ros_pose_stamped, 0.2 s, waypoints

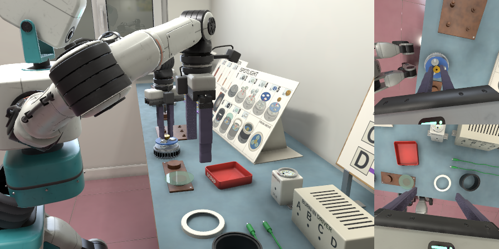R 379 -326 972, 0 0 -100, -20 -98 0, 128. L 435 82 856, 0 0 -100, 99 12 0, 22. Base. Camera 103 -953 1243, 35 88 -31, 93 -38 -2
right_pose: {position: {x: 0.3789, y: -0.3257, z: 0.9717}, orientation: {x: -0.995, y: 0.098, z: -0.001, w: 0.002}}
right_gripper: {position: 0.1280}
left_pose: {position: {x: 0.4350, y: 0.0824, z: 0.8559}, orientation: {x: 0.663, y: 0.748, z: 0.002, w: 0.000}}
left_gripper: {position: 0.0222}
base: {forward: 0.0000, left: 0.0000, turn_left: 0.000}

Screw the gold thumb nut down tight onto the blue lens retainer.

right_pose: {position: {x: 0.3793, y: -0.3259, z: 0.9709}, orientation: {x: -0.995, y: 0.098, z: -0.001, w: 0.002}}
left_pose: {position: {x: 0.4350, y: 0.0825, z: 0.8509}, orientation: {x: 0.823, y: 0.568, z: 0.001, w: 0.001}}
left_gripper: {position: 0.0132}
base: {forward: -0.0001, left: 0.0000, turn_left: 0.000}
